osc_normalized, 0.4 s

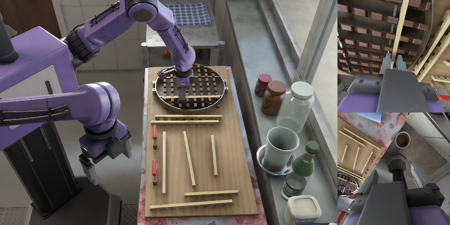R 539 -18 391, 0 0 -100, 0 -100 0, 94. L 277 544 56, 0 0 -100, 70 -71 0, 19. Base. Camera 971 -264 1074, -48 50 -73, 73 68 -1

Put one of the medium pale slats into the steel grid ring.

[-0.003, 0.005, 0.001, 0.000, 0.000, 0.000, -1.00, 0.082, -0.069, 0.092, -0.001, 0.000, -0.007, 0.60, 0.000, 0.000, 0.000]
